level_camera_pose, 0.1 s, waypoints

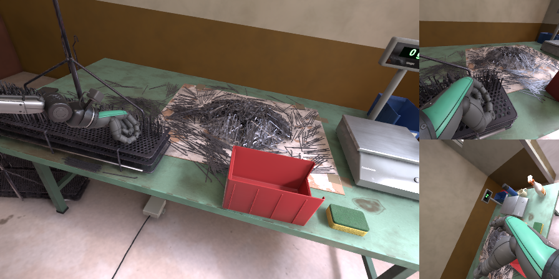R 247 -47 227, -38 6 92, 89 31 34, 96, tips 15 -12 123, 21 106 124, 4 106 125, -13 107 122, -28 104 102. L -175 435 537, 60 79 -11, -20 2 -98, 0, tips 17 -39 107, 19 -52 108, 6 -43 74, -10 -40 66, -21 -39 60. Camera 537, 7 60 79, 99 -11 0
R562488307462506592589531534096t500500500i500500500m500500500r500500500l500500500 L456609384560579489480502402000t500500500i500500500m500500500r500500500l500500500

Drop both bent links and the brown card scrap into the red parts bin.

Lt500500499i501504498m500500498r500500498l500500498
